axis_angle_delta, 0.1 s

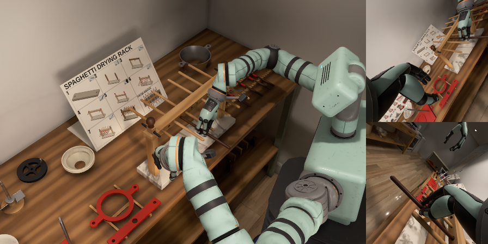R 453 31 245, 3 11 -99, 24 96 11, 5, tips 12 33 105, 19 51 107, 2 51 107. L 440 331 386, 0 0 -100, -87 50 0, 35, tips 12 -16 105, 18 -63 105, 4 -63 105. Base. Camera 115 905 1250, 30 -63 -72, -90 -44 1

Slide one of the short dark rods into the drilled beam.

right position: 0.7 -0.2 0.1; rotation: -0.39 -0.75 -0.53 0.1; gripper: 0.0; thumb: 0.0 0.9 -0.3; index: -0.1 -0.5 -0.1; middle: 0.0 -0.4 -0.2
left position: 0.0 0.0 0.0; gripper: 3.4; thumb: 0.0 0.1 0.0; index: 0.0 -0.1 0.0; middle: -0.1 0.0 0.1
base: 0.0 0.0 0.0
